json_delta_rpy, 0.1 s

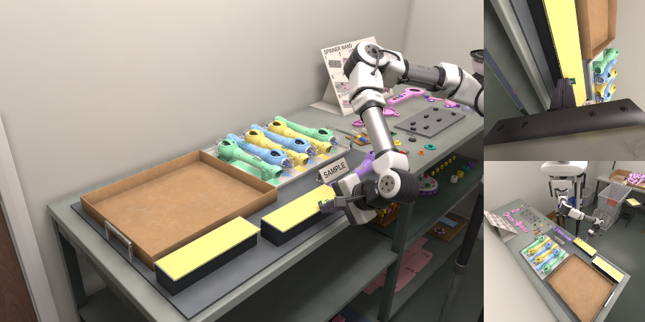R 621 330 73, 66 -41 -63, 54 -33 78, 0. Base. Camera 579 1234 663, 25 -85 -46, -96 -28 0

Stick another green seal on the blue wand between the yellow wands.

{"arm": {"position": {"x": 1.2, "y": -0.4, "z": 6.3}}}
